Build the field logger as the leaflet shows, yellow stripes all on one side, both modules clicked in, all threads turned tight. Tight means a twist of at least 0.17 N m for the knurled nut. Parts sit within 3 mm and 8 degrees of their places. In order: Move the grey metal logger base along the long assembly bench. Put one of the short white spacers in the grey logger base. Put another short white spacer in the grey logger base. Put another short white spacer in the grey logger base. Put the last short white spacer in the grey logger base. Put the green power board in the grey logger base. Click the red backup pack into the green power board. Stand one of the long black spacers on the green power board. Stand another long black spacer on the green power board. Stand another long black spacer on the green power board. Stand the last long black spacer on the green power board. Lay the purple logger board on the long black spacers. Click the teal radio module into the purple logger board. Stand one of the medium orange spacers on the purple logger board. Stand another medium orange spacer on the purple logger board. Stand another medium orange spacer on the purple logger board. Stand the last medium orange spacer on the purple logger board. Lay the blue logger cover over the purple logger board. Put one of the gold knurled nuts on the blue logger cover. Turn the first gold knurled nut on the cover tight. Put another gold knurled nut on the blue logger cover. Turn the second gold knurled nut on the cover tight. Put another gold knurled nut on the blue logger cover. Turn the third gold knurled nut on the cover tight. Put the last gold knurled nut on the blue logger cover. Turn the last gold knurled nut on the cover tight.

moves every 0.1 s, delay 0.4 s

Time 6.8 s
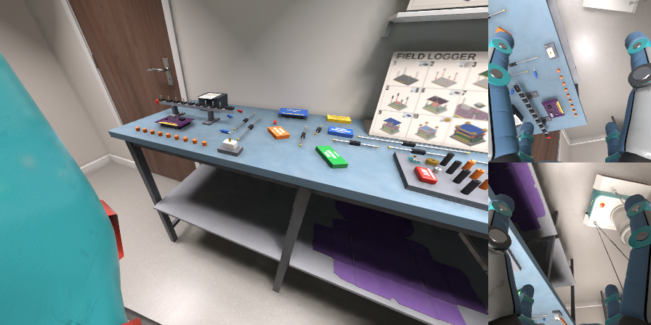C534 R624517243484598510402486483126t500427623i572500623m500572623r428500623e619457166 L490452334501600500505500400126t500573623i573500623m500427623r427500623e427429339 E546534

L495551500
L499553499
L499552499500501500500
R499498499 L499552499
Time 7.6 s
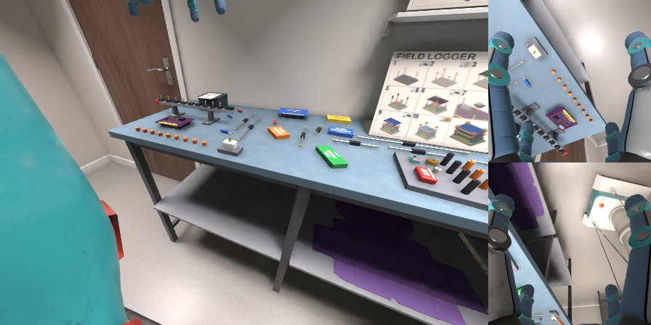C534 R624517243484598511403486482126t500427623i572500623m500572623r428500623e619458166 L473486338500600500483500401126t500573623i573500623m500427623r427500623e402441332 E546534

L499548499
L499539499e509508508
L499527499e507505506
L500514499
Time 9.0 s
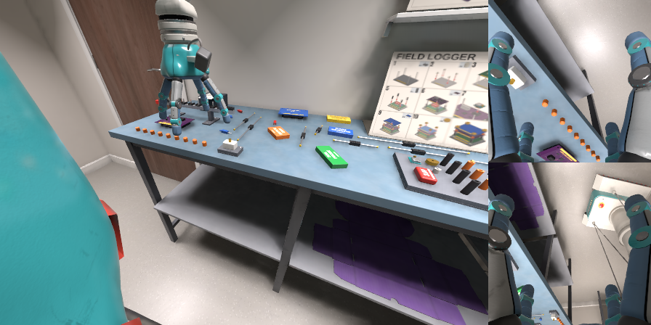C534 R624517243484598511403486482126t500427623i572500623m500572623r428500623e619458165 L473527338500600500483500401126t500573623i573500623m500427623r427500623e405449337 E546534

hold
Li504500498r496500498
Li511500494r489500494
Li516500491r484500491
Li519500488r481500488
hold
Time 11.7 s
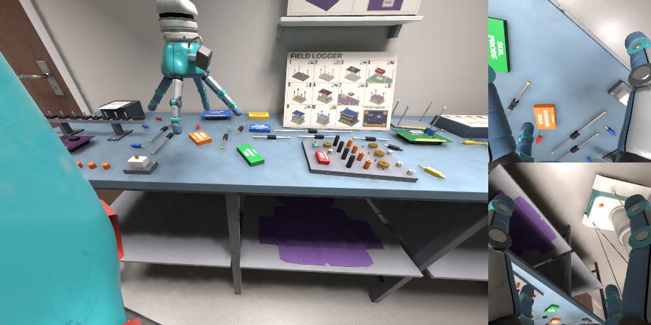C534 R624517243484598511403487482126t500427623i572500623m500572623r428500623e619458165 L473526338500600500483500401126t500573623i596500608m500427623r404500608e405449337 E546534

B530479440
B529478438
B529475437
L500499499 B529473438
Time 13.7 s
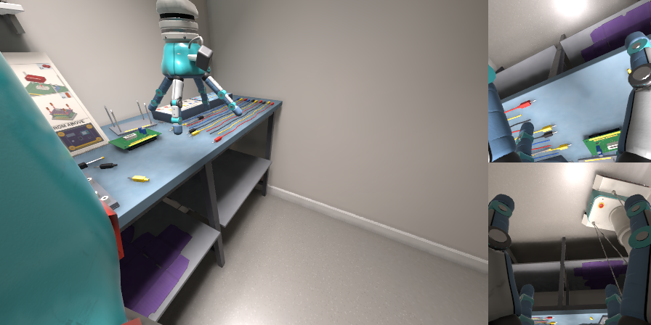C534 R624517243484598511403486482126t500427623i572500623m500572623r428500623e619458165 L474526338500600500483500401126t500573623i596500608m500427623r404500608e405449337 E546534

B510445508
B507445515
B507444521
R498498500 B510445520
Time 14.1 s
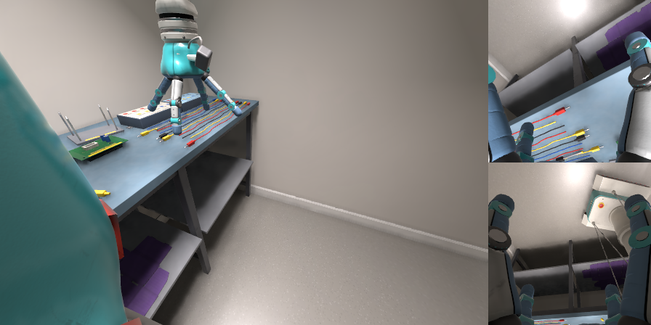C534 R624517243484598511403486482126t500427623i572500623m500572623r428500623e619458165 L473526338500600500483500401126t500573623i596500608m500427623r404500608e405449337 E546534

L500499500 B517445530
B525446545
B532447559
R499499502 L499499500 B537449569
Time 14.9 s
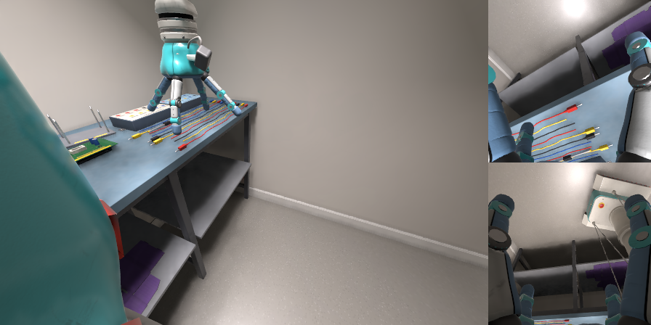C534 R624517243484598511403487482126t500427623i572500623m500572623r428500623e619458166 L473526338500600501483501401126t500573623i596500608m500427623r404500608e405449337 E546534

L499499500 B564464602
L499499501500500500500 B567467605
B570471608
R500499501 B572475610
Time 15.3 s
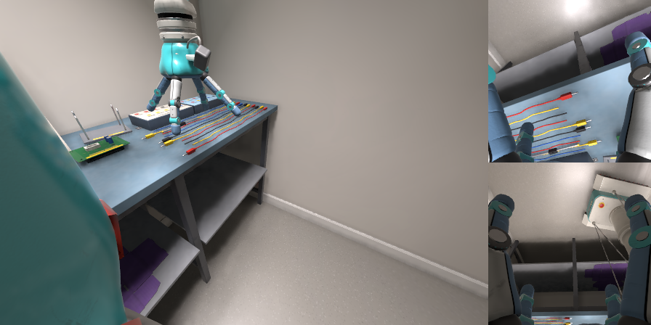C534 R624517243484598511403487482126t500427623i572500623m500572623r428500623e619458166 L473526338500600501483501401126t500573623i596500608m500427623r404500608e405449337 E546534

B574479611
B574483612
R499499501 B573486612
L499499500 B570490609
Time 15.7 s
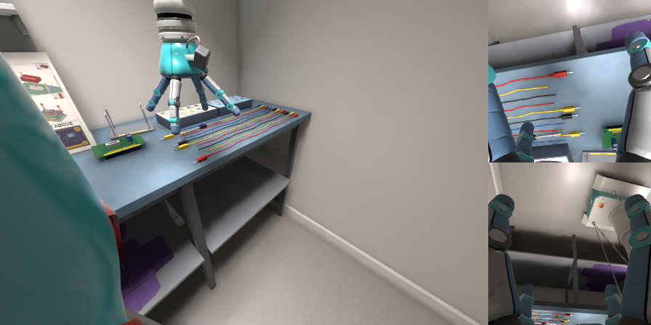C534 R624517244484598511403487481126t500427623i572500623m500572623r428500623e619458166 L473526338500600500484500401126t500573623i596500608m500427623r404500608e404449337 E546534

B566494605
B563498600
L499499500 B559502594
B555505584
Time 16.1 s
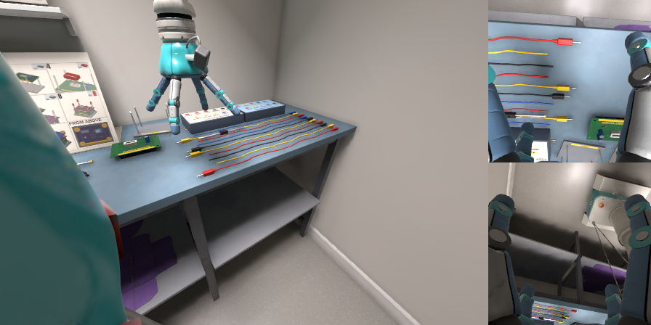C534 R624517244484598511403486481126t500427623i572500623m500572623r428500623e619458166 L473526338500600500484500401126t500573623i596500608m500427623r404500608e404449337 E546534

B551507569
R499498499 B546509552
R499499498 L500499500 B541511537
B535512521
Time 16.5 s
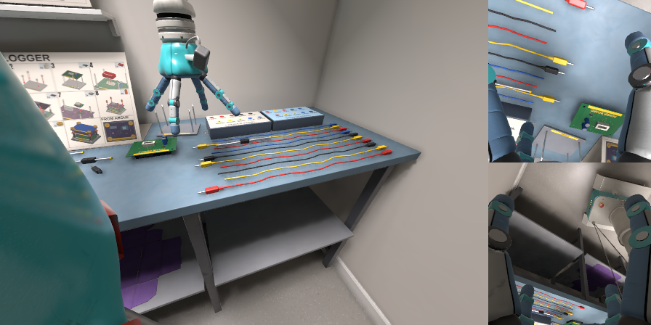C534 R624517244484598511403486481126t500427623i572500623m500572623r428500623e619458166 L472526338500600500484500401126t500573623i596500608m500427623r404500608e404449337 E546534

R500499498500501500500 L501499500 B527514507
R499498497 B520514500
L498497497 B513515491
hold
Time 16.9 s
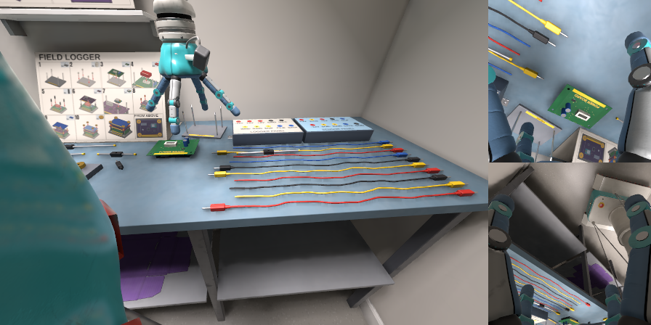C534 R624517244484598511403486481126t500427623i572500623m500572623r428500623e619458166 L473526338500600500484500401126t500573623i596500608m500427623r404500608e404449337 E546534

hold
hold
L499499500
hold
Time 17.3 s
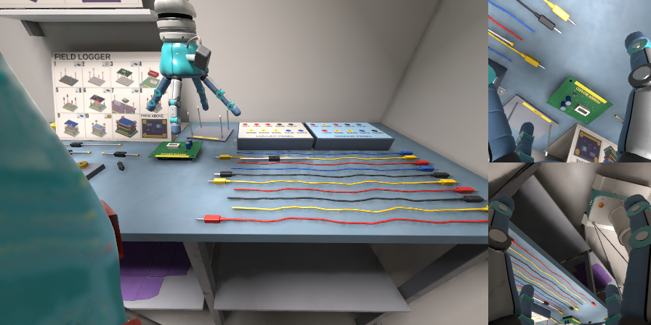C534 R624517243484598511403486482126t500427623i572500623m500572623r428500623e619458165 L473526338500600500484500401126t500573623i596500608m500427623r404500608e404449336 E546534

hold
hold
hold
hold
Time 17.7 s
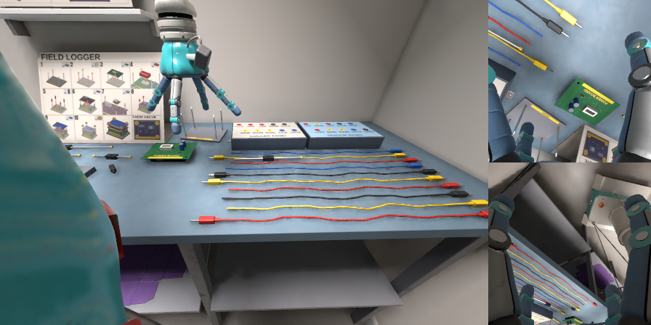C534 R624517243484598511403486482126t500427623i572500623m500572623r428500623e619458165 L473526338500600500484500401126t500573623i596500608m500427623r404500608e405449337 E546534

hold
L497499514t500496500m500504500 B500500500
L494499530t500495502i499500501m500508503r501500501
L491499542t500482504i497500502m500528505r503500502
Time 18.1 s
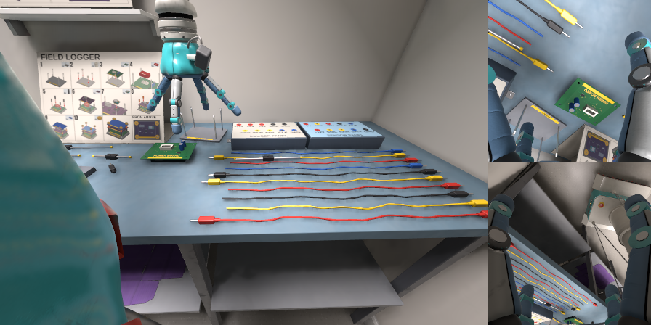C534 R624517243484598511403486482126t500427623i572500623m500572623r428500623e619458165 L473526338500600500484500401126t500573623i596500608m500427623r404500608e405449337 E546534

L491499549500501500500t500496501i499500500m500506502r501500500
L490499553t500484502i498500502m500525502r502500502
L490499553t500507497i502500498m500488496r498500498
L490499553501501500500t500494500i499500501m500508500r501500501
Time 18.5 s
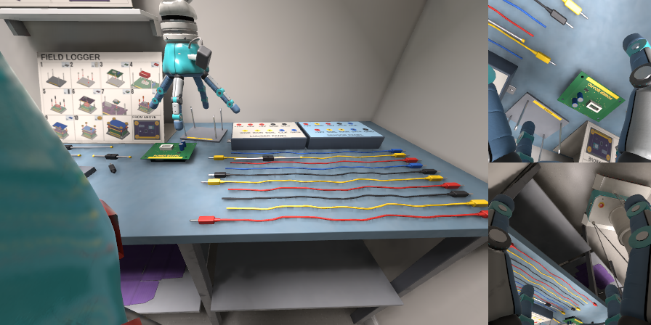C534 R624517243484598511403486482126t500427623i572500623m500572623r428500623e619458166 L472526344500600500484500401126t500570624i596500608m500431624r404500608e404449337 E546534

L490499553t500511497i501500499m500483496r499500499
L490499552501501501500
L491501548t500508498i502500498r498500498
L493508534i503500497r497500497e516508509
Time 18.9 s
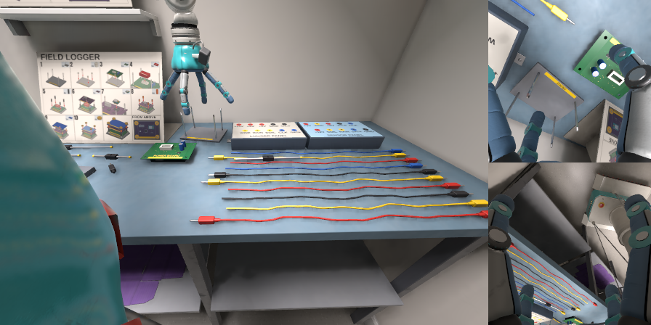C534 R624517243484598511403486482126t500427623i572500623m500572623r428500623e619458165 L468526367500600499483499401095t500557626i595500609m500449627r405500609e406450338 E546534

L495514518i503500497r497500497e512507507
L498509507i502500498r498500498
L499503501
hold
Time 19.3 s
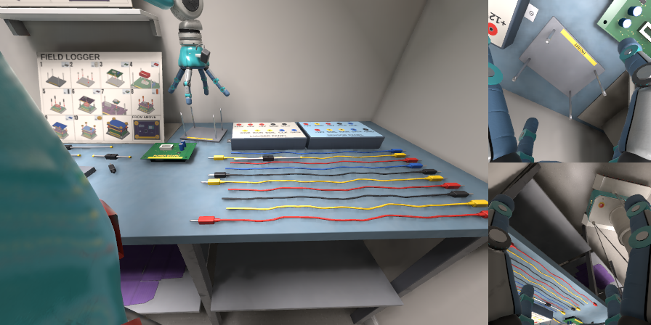C534 R624517243484598511403486482126t500427623i572500623m500572623r428500623e619458165 L464527390500600500481500402119t500567624i594500611m500435624r406500611e413455343 E546534

Li502500498r498500498
L500500500t500501500i502500498m500499500r498500498
L501511500i502500498r498500498
L501524499
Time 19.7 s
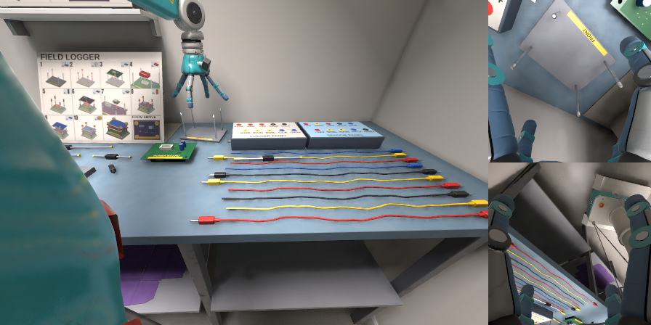C534 R624517243484598511403486482126t500427623i572500623m500572623r428500623e619458165 L463531395500600500482500402122t500568623i592500612m500433624r408500612e416457344 E546534

L500533499
L500536499
L500536499
L499534500
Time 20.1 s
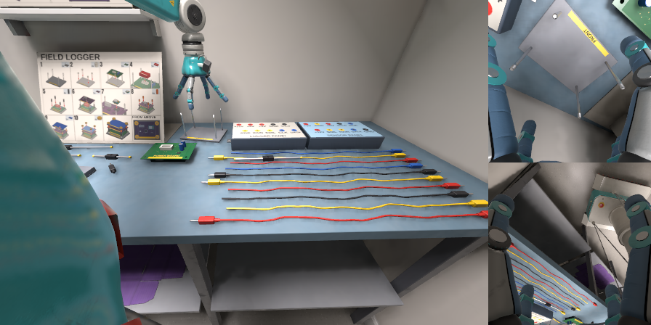C534 R624517243484598511403486482126t500427623i572500623m500572623r428500623e619458165 L464533395500600500482500402123t500569623i591500613m500432624r409500613e416458345 E546534

L499529499
L500522499
L500516500
L500512499
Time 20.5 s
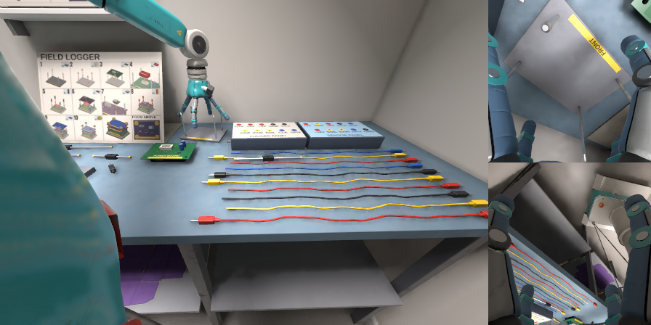C534 R624517243484598511403486482126t500427623i572500623m500572623r428500623e619458165 L464549395500600500482500402124t500569623i590500614m500432624r410500614e420465347 E546534

L499506499
hold
L499501499t500491500i506500495m500508500r494500495
Lt500487500m500511500
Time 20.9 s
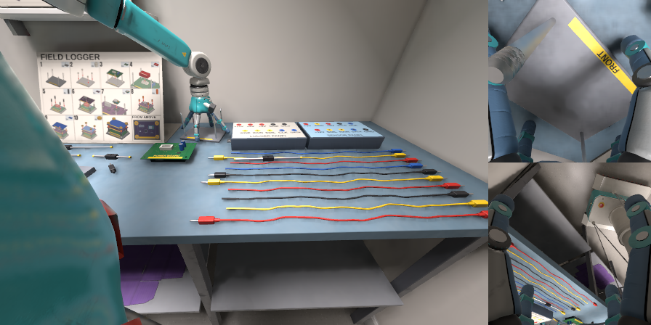C534 R624517243484598511403486482126t500427623i572500623m500572623r428500623e619458165 L464560395500600500482500402124t500569623i590500614m500432624r410500614e423471348 E546534

Li506500495m500512500r494500495
Lt500489500m500513500
Lt500492500m500506500
Lt500504501m500502501
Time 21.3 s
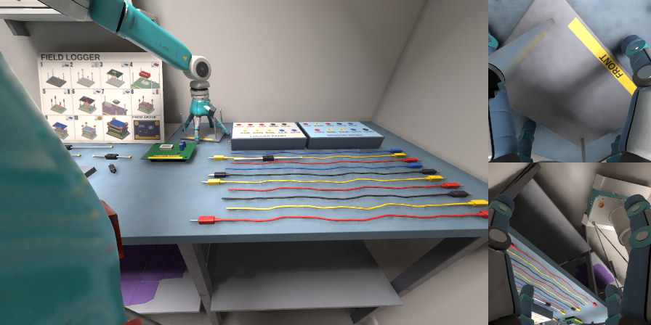C534 R624517243484598511403486482126t500427623i572500623m500572623r428500623e619458166 L464562395500600500482500402124t500569623i590500614m500432623r410500614e423472348 E546534

Lt500488503i499500501m500523501r501500501
Lt500472500i496500503m500545494r504500503
Lt500458495i494500505m500559484r506500505
Li494500505r506500505
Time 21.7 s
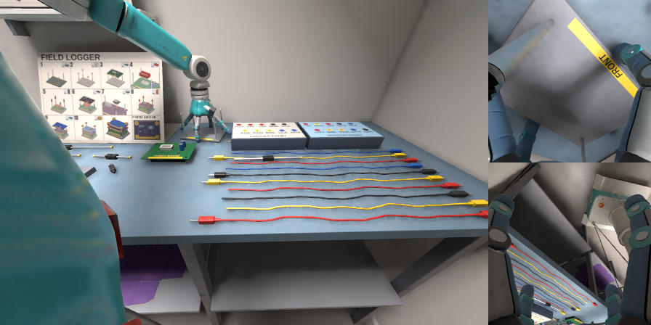C534 R624517243484598511403486482126t500427623i572500623m500572623r428500623e619458166 L464562395500600500482500402107t500560622i596500609m500440622r404500609e423472348 E546534

Lt500457492i495500504m500559481r505500504
L499501499i495500504r505500504
Li495500504r505500504
L500500499
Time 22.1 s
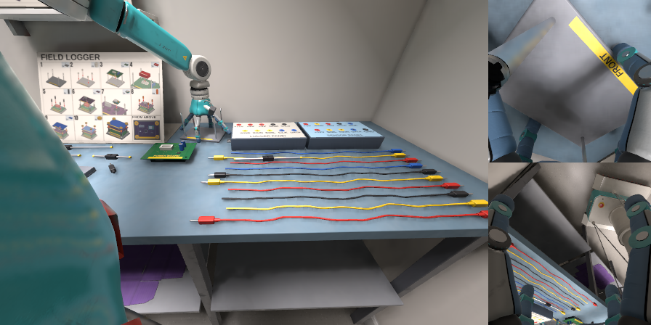C534 R624517243484598511403486482126t500427623i572500623m500572623r428500623e619458166 L464562395500600500482500402104t500560624i593500611m500443623r407500611e423472348 E546534

L500499499
L500499499499500500500t500460493m500558482
Lt500461494m500556483
Lt500462495m500555485
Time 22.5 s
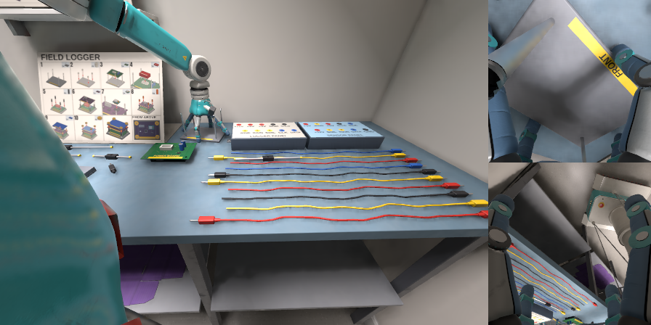C534 R624517243484598511403486482126t500427623i572500623m500572623r428500623e619458166 L464562395500600501482501402103t500559623i588500616m500443623r412500616e423472348 E546534

Lt500463495m500554485
R499497499 L500498499t500464495m500553486
R497493499 L500494499
R496492499 L500491499m500553487
L500488500
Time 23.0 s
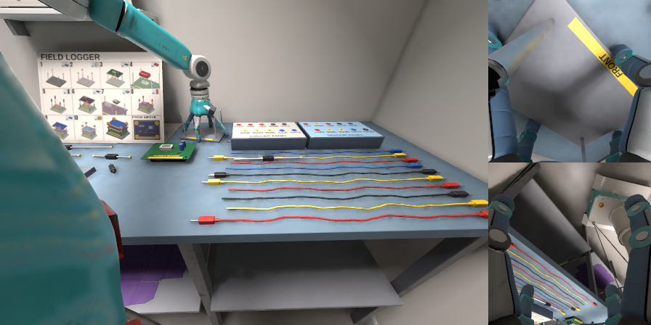C534 R624517243484598511403486482126t500427623i572500623m500572623r428500623e619458165 L464562395500600500482500402103t500559623i585500617m500442623r415500617e423472348 E546534

L500486500
L500485500
Re500500500 L499479500e498488499
L499472500
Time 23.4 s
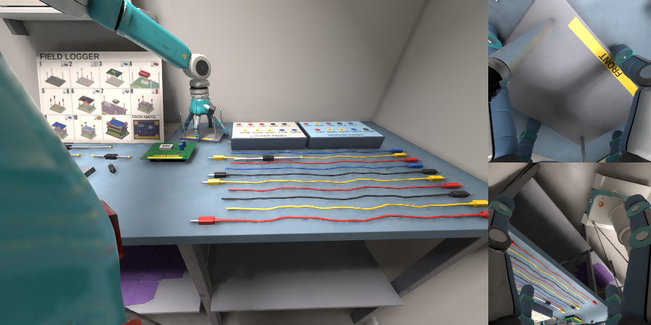C534 R623515243484598511403486482126t500427623i572500623m500572623r428500623e619457165 L464561394500600499482499402103t500559623i585500617m500443623r415500617e422471347 E546534

L500463499
L500454499
L502447497
L505444494
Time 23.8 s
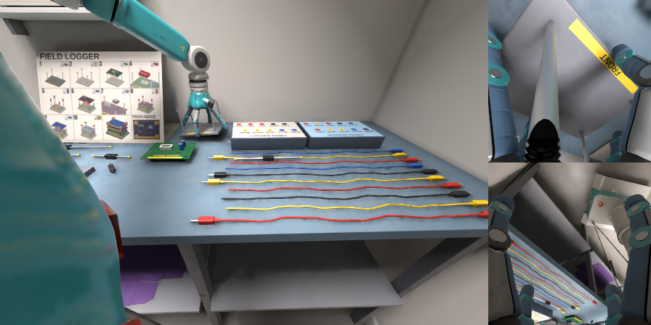C534 R623515243484598511403486482126t500427623i572500623m500572623r428500623e619457165 L464555395500600500482500402103t500559623i585500617m500443623r415500617e422468347 E546534

L511449485500502500500t500463495m500554485
L520459474500506500500
L528472465500510500500
L532484461500511500500
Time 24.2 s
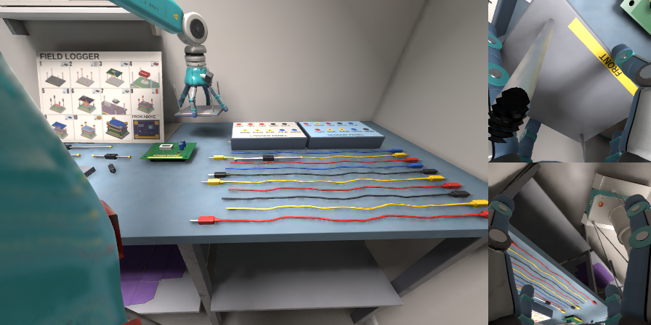C534 R623515243484598511403486482126t500427623i572500623m500572623r428500623e619457165 L465536394500600500482500402103t500559623i585500617m500443623r415500617e418460345 E546534

L533493459500511500500e509496503
L534496459500510500500e514497505
L534496458500510500500e517499506
L534495458499510500500e520501507
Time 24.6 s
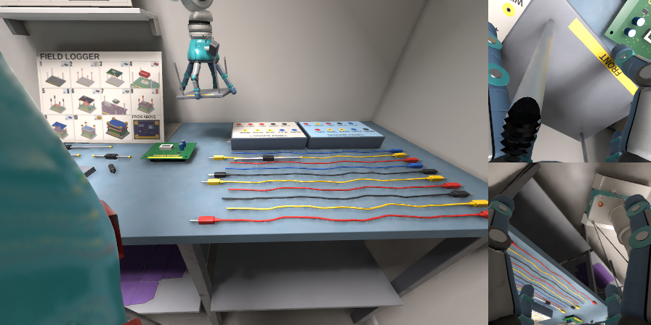C534 R623515243484598511403486482126t500427623i572500623m500572623r428500623e619457165 L474522382500600500471500404103t500559623i585500617m500443623r415500617e415453343 E546534

L534495458499510499500e522501507
L533495458500510499500e525502507
L533495458500511500500e529502507
L533495459500511500500e534502506
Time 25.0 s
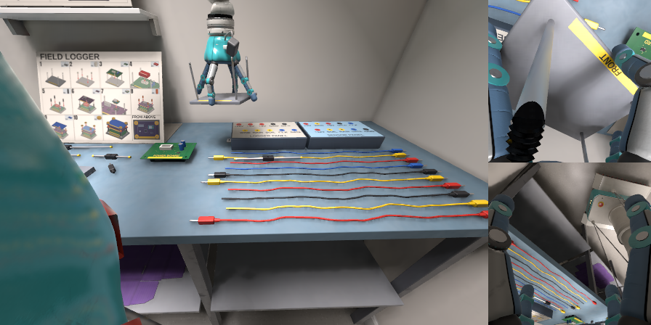C534 R623515243484598511403486482126t500427623i572500623m500572623r428500623e619457165 L489522364499600500456500410103t500559623i585500617m500443623r415500617e420452345 E546534

L533495459500510500500e536503505
L533495458499510499500e538503503
L533495458499510499500e543501500
L533495458500510500500e544501498
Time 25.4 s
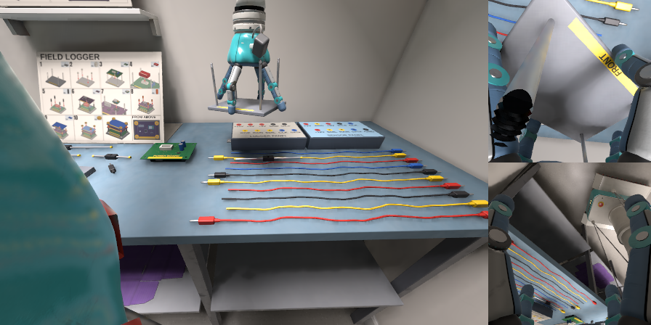C534 R623515243484598511403486482126t500427623i572500623m500572623r428500623e619457165 L504522346500600500442500418103t500559623i585500617m500443623r415500617e432454348 E546534

L533495458500510500500e546503495
L533495459500511499500e545502492
L532495460500511499500e546501488
L532495460500510500500e546502485
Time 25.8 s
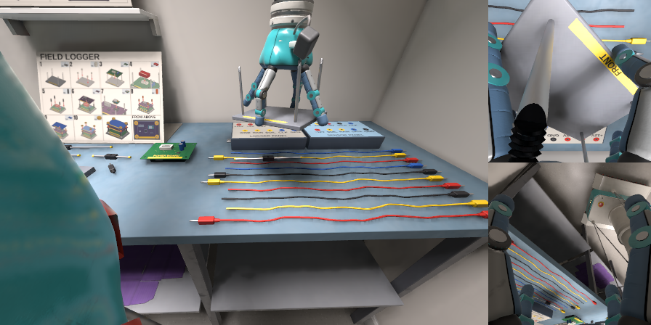C534 R623515243484598511403486482126t500427623i572500623m500572623r428500623e619457165 L519522328500600500431499428103t500559623i585500617m500443623r415500617e449455350 E546534

L527496465500508500500e539503485
L521495473500506499500e530501486
L512495483500504499500e516499492
Le507499496
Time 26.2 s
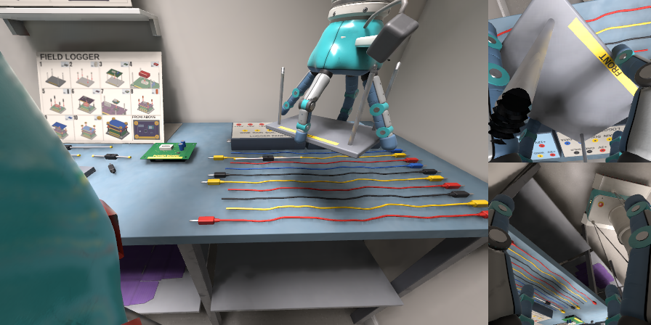C534 R623515243484598511403486482126t500427623i572500623m500572623r428500623e619457165 L534522310500600500420500440103t500559623i585500617m500443623r415500617e469456346 E546534

hold
hold
hold
hold
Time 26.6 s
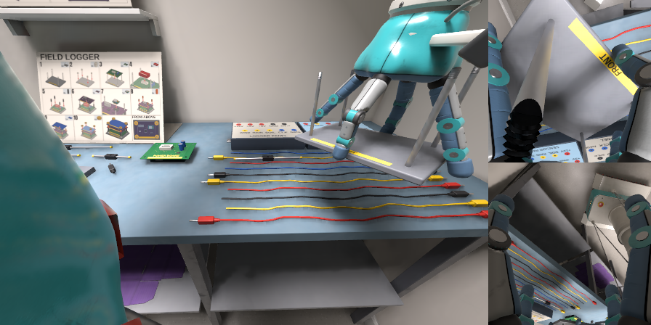C534 R623515243484598511403486482126t500427623i572500623m500572623r428500623e619457165 L542522300500600500415500447103t500559623i585500617m500443623r415500617e483458341 E546534

hold
hold
B497500504
B489500514
